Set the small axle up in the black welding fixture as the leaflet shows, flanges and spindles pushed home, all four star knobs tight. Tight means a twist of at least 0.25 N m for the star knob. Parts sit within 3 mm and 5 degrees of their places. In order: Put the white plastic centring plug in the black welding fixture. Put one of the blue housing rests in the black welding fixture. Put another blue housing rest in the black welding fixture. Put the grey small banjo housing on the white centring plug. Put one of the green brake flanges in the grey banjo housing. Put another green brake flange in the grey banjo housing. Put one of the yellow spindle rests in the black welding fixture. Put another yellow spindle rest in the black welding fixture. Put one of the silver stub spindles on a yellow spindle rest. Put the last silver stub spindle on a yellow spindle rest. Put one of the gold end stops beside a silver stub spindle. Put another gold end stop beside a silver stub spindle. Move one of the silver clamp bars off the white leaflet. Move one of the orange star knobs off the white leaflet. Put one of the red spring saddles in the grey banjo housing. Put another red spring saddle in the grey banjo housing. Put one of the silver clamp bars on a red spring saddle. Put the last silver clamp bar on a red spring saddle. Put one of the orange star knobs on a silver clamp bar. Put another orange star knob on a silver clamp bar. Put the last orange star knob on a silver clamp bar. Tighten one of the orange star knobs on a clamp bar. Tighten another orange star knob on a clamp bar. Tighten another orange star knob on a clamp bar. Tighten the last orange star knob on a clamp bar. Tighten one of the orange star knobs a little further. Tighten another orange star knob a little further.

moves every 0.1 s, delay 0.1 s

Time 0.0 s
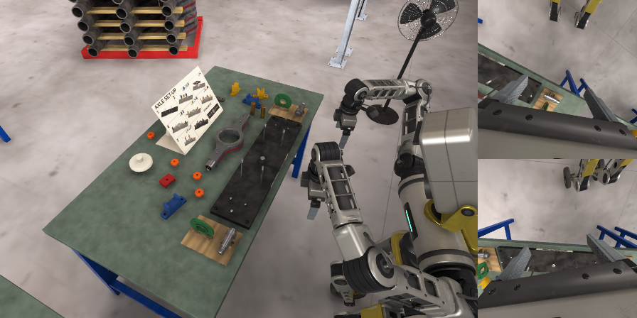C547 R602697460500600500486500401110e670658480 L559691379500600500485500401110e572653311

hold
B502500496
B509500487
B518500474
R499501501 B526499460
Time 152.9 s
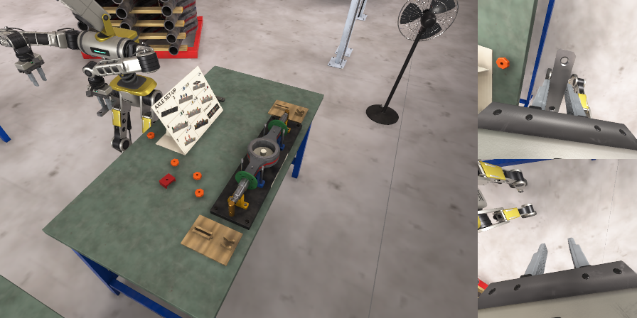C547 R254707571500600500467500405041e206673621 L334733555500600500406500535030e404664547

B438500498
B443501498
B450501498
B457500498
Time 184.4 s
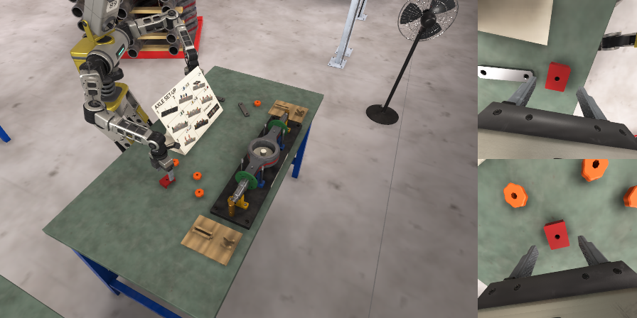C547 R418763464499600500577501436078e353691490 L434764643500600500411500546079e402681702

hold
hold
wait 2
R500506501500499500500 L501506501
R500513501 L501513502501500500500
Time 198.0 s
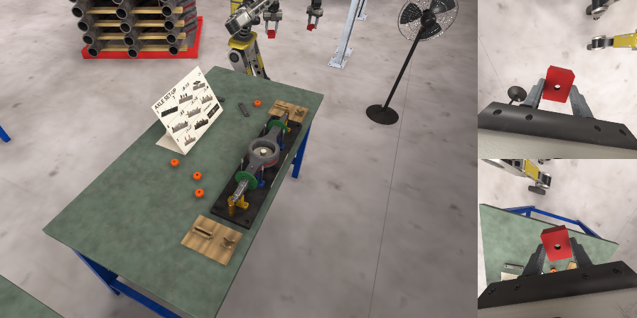C547 R553703705500600500600500507048e494680678 L638730794500600501431500573048e625665865

B503500498
B506500499
B512500498
B520500497
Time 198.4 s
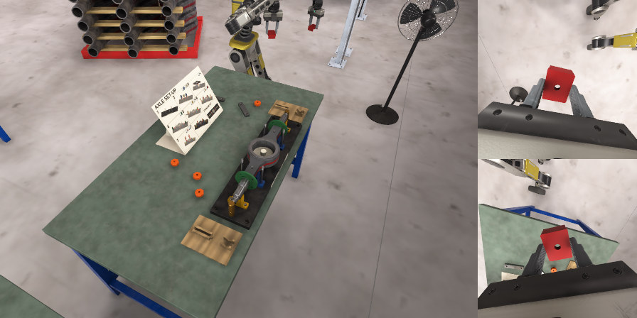C547 R554702704500600500600500506048e495680678 L640730792500600500432500573048e628665863

B528500496
R501499500 B535500495
B541500494
B547499493
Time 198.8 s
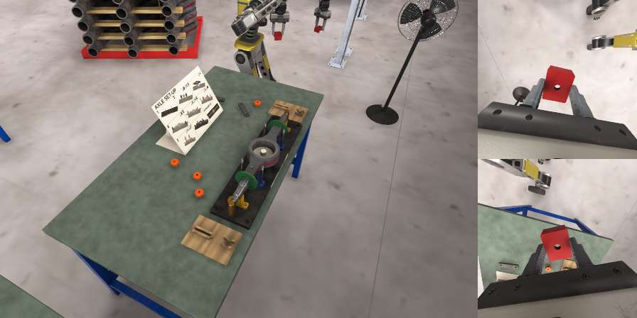C547 R565702699500600500600500504048e504680673 L652730785500600500433500574048e639665857

B552499492
B556500491
B560500490
B563499490
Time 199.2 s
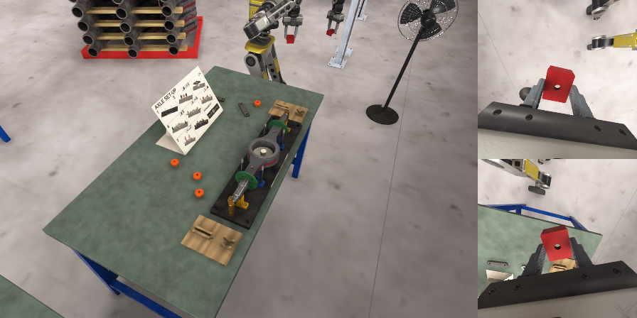C547 R583702688500600500600500502048e521680665 L673730772500600500435500576048e661665845

B566499490
B569499490
B570500490
B570500489
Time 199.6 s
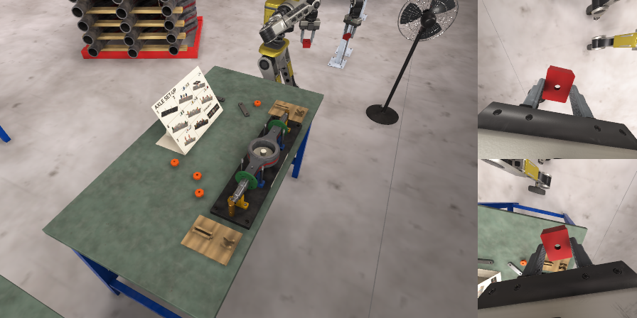C547 R607702673500600500600500499048e543680652 L699730755500600500437500578048e689665828

B570499489
B570499489
B568499490
B565499490
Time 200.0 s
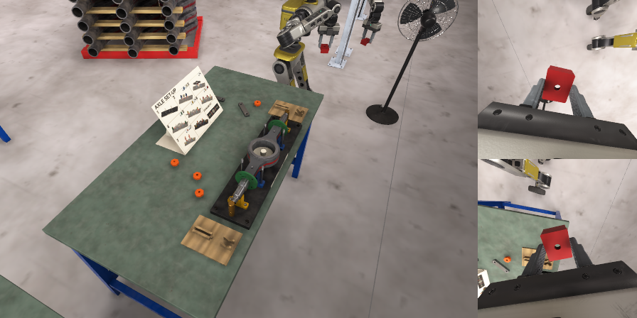C547 R634703656500600500600500495048e572680635 L728730733500600501440500580048e725665805

B562500491
B558500491
B554500492
B549499492
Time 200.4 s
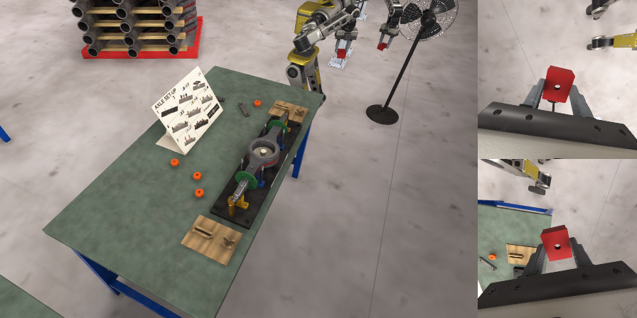C547 R651703643500600500600500493048e587680626 L748730719500600501442500582048e743665792

B544499493
B537500494
B531500496
B524500497
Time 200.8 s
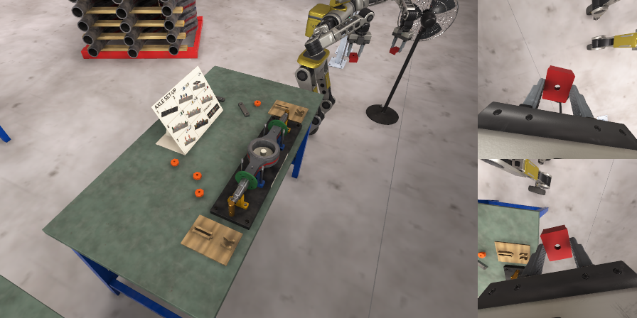C547 R665703633500600500600500491048e601680617 L763730707500600501444500583048e761665779

B517500497
B510500498
hold
B504500496
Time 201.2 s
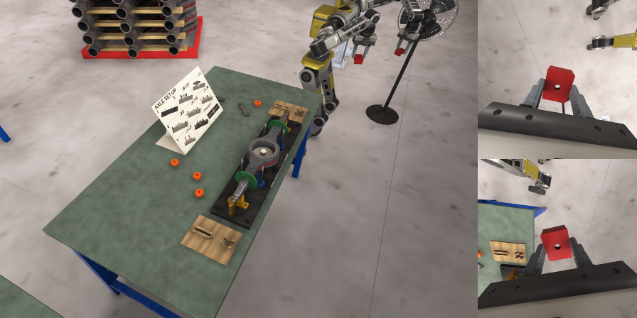C547 R670703629500600500599500490048e607680613 L768730702500600501444500583048e768665774

B508500490
B514500484
B520500479
B526499473
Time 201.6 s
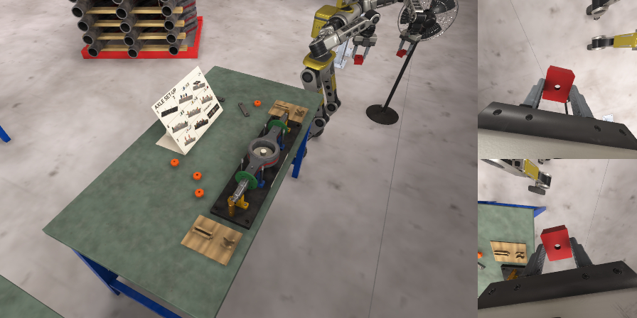C547 R669702627500600500599500486048e606680612 L770730696500600500447500585048e772665769

B530499467
L499499499 B535499461
L499499499 B539499456
B544498451
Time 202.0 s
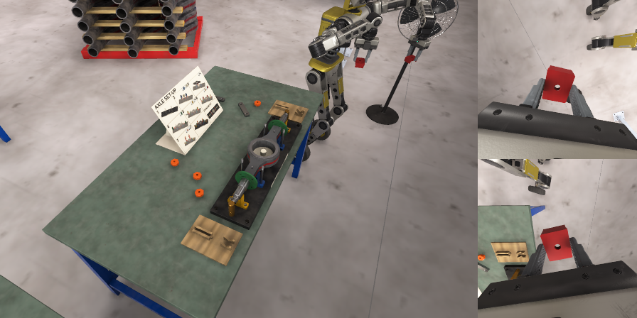C547 R669702618500600500597500476048e605680610 L777730676500600500457500590048e785665750

R499500499 B548497446
B552497442
B555497438
B558497434
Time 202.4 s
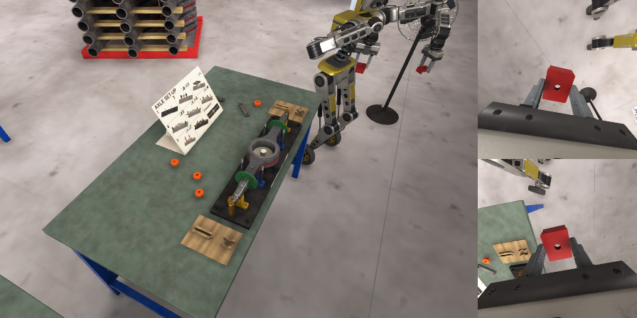C547 R666703604500600500591500460048e602680608 L782730642500600500473500596048e803665715

R500499500 B561496431
B565496428
B567495425
B569495423
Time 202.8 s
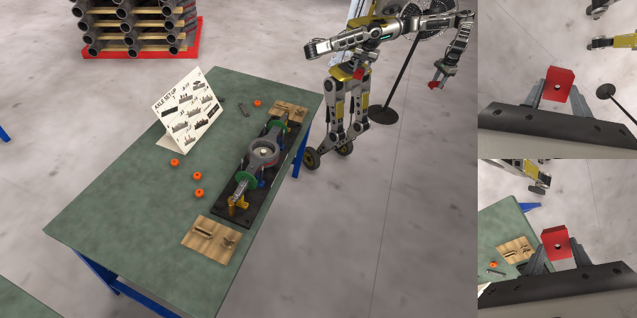C547 R659702587500600500581500441048e598680605 L781730600500600500494500600048e817665668

L499499500 B570495421
B571495420
B572494419
B573494418
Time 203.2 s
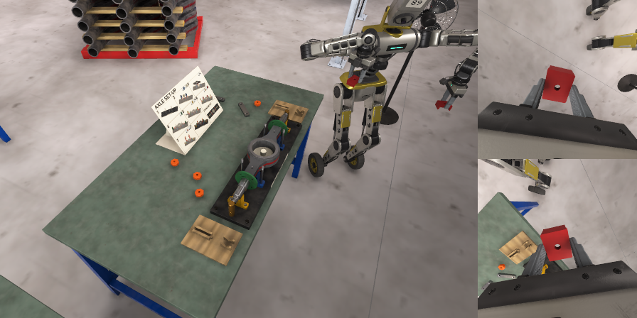C547 R648702571500600500564500423048e592680603 L769730553500600500519500598048e820665611

B573495418
B572495419
R500499501 B571495420
B570495421
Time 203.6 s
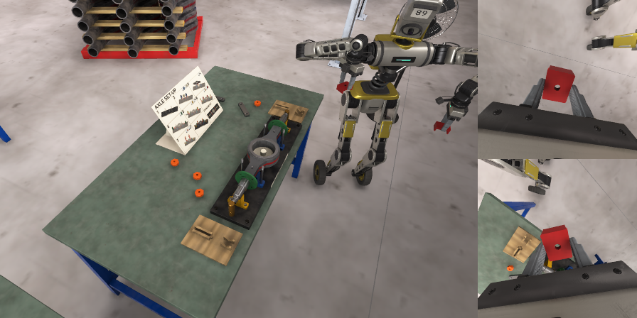C547 R632702557500600500542500409048e586680602 L745730510500600500543500590048e808665553

B569495423
B567495425
B564495428
B561496431
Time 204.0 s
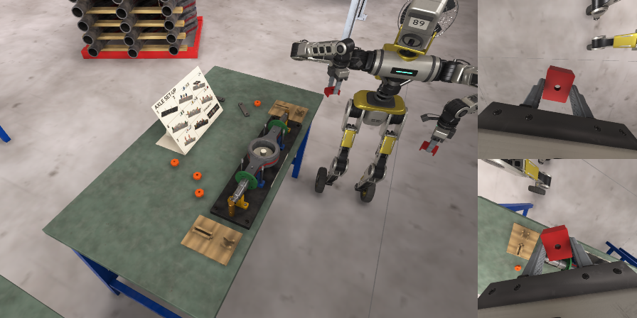C547 R614703549500600500520500402048e580680603 L713730476501600500563500578048e784665503

B559497434
B556497437
B552497441
B547497446
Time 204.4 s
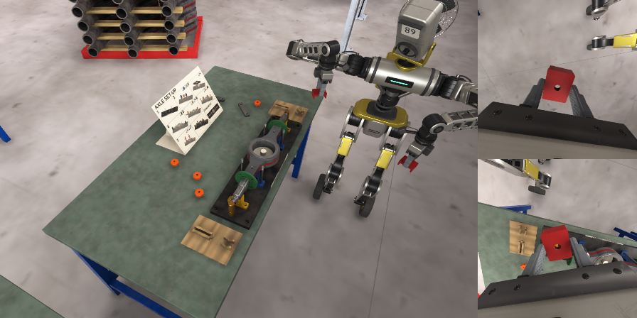C547 R598703545500600500500500400048e575680605 L680730454501600500577500564048e755665465

B543498451
B539499456
L501499500 B535499461
B530499467
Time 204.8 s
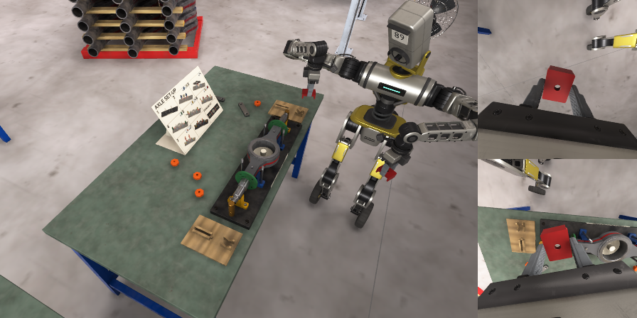C547 R586703544500600500485500401048e572680607 L654730442501600500586500552048e728665441

R500499500 B525499473
B520500478
B514500484
R501499500 L502498500 B509500490
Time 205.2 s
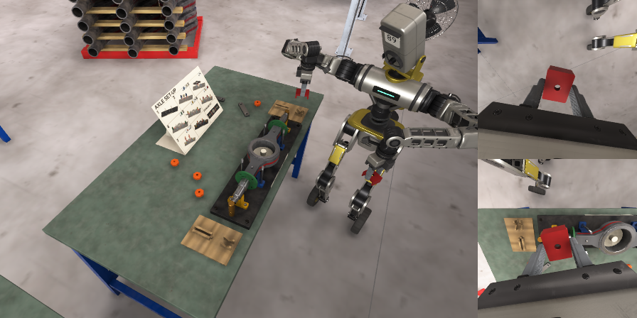C547 R579703544500600500477500403048e570680608 L639730437501600500590500545048e711665429

B504500495
hold
hold
L500499500
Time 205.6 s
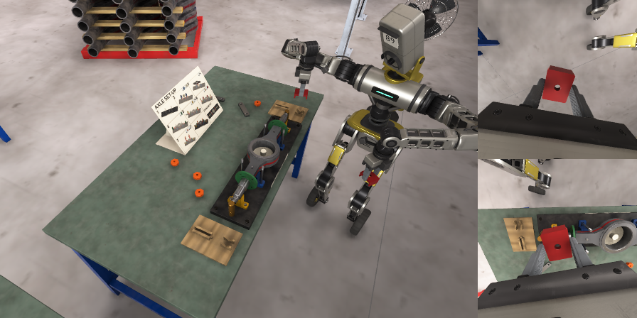C547 R578703545500600500476500403048e570680609 L637730437500600500590500543048e707665427

hold
hold
hold
hold
B505500493
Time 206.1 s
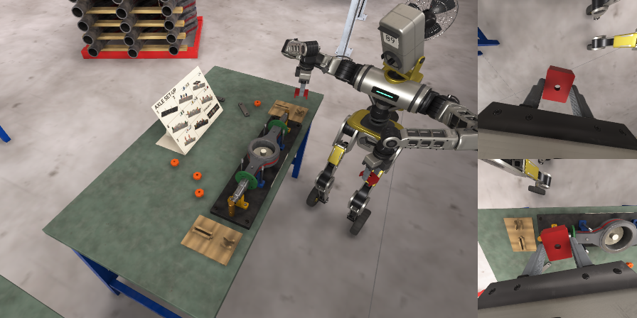C547 R578703545500600500476500403048e570680609 L636730437500600500590500543048e707665427

B515500480
B527499465
L498500499 B538498452
R499500500 L498500500 B546498442
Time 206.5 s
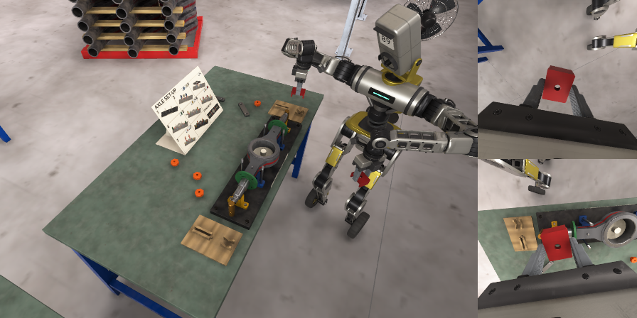C547 R573702547500600500469500405048e570680611 L623730435500600500593500536048e696665421

B551497435
R500499501 L499499500 B554497430
B555496429
L500499501 B552496432
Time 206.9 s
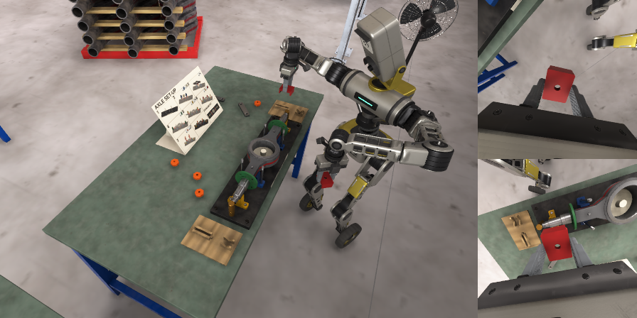C547 R559703553500600500450500413048e569680616 L585730433500600500599500517048e656665406

B547497439
B540498448
B532499459
R501499500 B521499472
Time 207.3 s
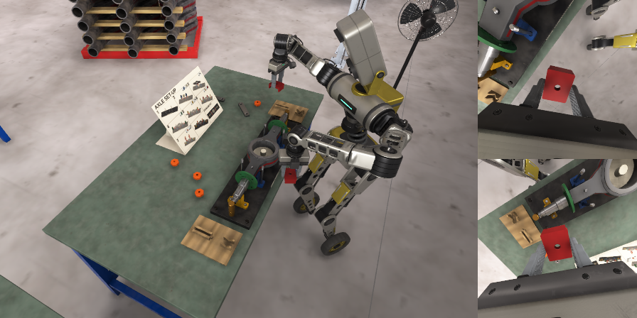C547 R548703562500600500434500425048e570680623 L550730440501600500600499497048e609665399

R501499500 L502498500 B509500487
L503498499
R502498499
hold
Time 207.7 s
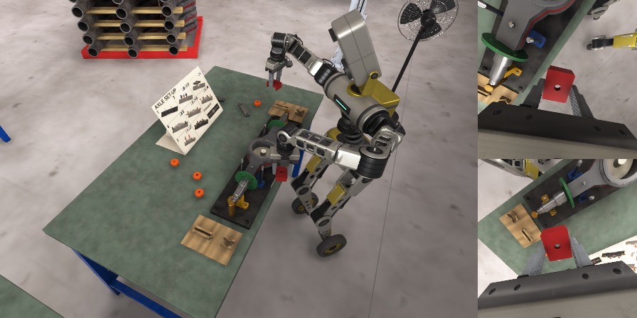C547 R547703564500600500433500426048e570680624 L547730441500600500600500495048e604665398

hold
hold
hold
R501505491500498500500 L494498505500494500500
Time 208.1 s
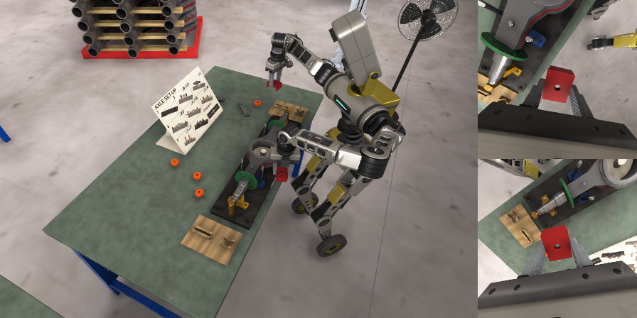C547 R547703563500600500433500426048e570680624 L547730441500600500600500495048e604665398

R501513481500497500500 L487497511500487500500
R500520471500495501500 L479496518500479500500
R501525463500493501500 L472495523500472501500
R501528459500492501500 L469495526500469501500
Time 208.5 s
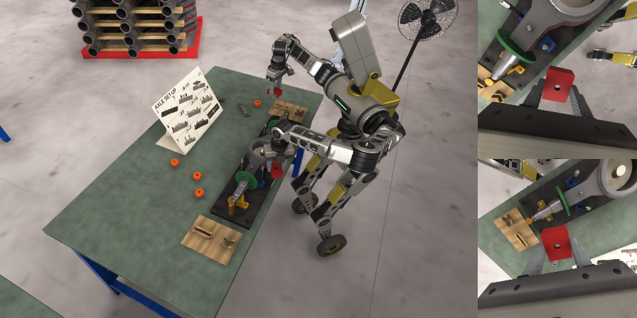C547 R547710554499600501437500422048e566678621 L540729446501600500598499520048e599664403

R501529458500492501500 L468496527501468501500
R501529458500493501500e469493468 L467501527501467501500
R501530459500493501500e470496465 L469507525500467501500
R501534464500492501500e474501466 L475518521500468501500
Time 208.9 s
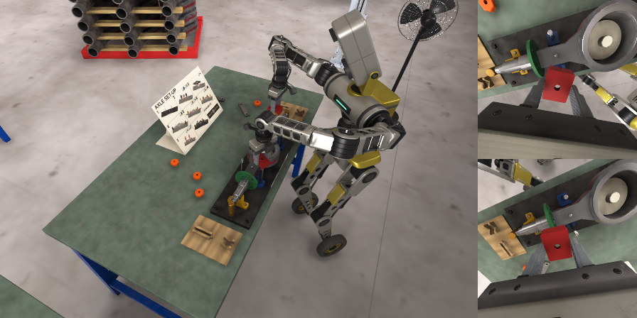C547 R548723535498600502447500415048e552675608 L525729458500600500576500565048e587664417

R501537470500493501500 L482527514500470501500
R501532481500495501500 L491526507501478501500
R500524492500496500500 L497519502500487501500
R500513498 L501509500500494501500
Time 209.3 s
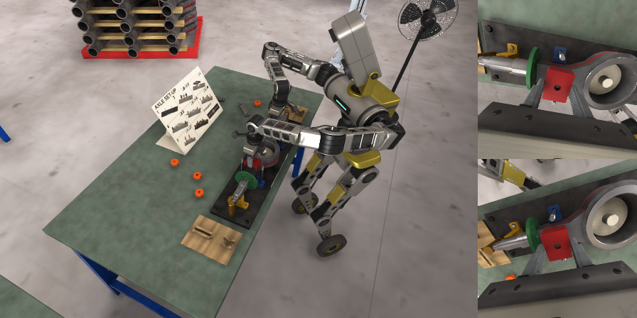C547 R548739524497600502456501410048e542679595 L519740463499600500545500589048e580671427

L501502500
hold
hold
hold
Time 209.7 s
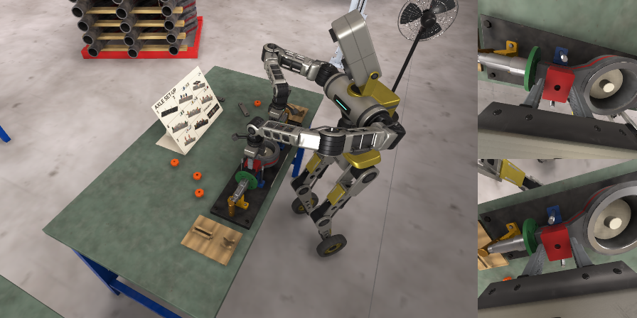C547 R548740524497600502456500410048e542680595 L519741463498600501544500590048e580671426

hold
hold
L501499500
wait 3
R500502500 L499501501500500499500
R500504499 L499503502
R500505499 L499504502499500499500
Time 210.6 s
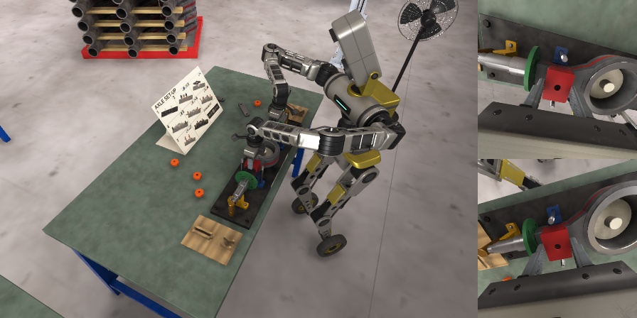C547 R548741524497600502456500410048e542680595 L519742464499600501543500590048e580671426

R500504500 L500504501
R500504500 L500505500
R500504500499500501500 L500505500
R500504500 L500504500
